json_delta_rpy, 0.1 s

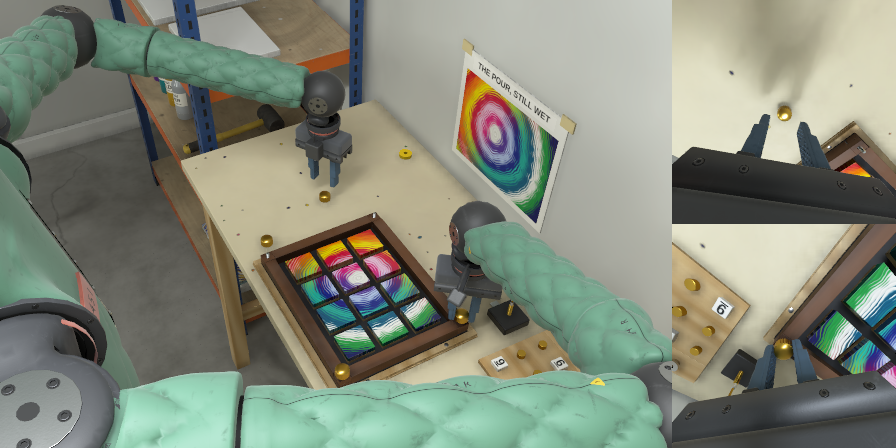R 731 -44 54, 0 0 -100, -74 67 0, 24. L 708 396 63, 0 0 -100, 44 -90 0, 39. Base. Camera 144 -590 1029, 37 61 -70, 85 -52 -1

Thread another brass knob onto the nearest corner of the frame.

{"right": {"position": {"x": -0.5, "y": 0.1, "z": -0.5}, "grip": 0.00}, "left": {"position": {"x": 0.0, "y": -0.4, "z": -4.9}}}
